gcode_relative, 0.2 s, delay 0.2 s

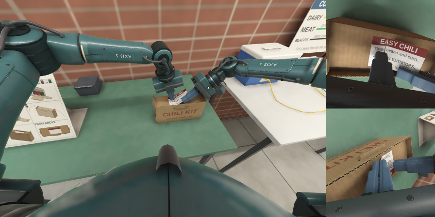R 479 -83 941, -16 73 -67, -13 65 74, 0. L 491 -25 941, 14 -23 -96, 17 -95 25, 0. Base. Head 2 48. Camera 108 3 1288, 67 2 -74, 3 -100 0

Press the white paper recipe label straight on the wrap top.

T1 G91 G1 X0.0 Y0.0 Z0.0 A0.0 B0.0 C0.0 S0.5
T2 G91 G1 X0.2 Y-0.4 Z-4.1 A0.0 B0.0 C0.0 S0.4
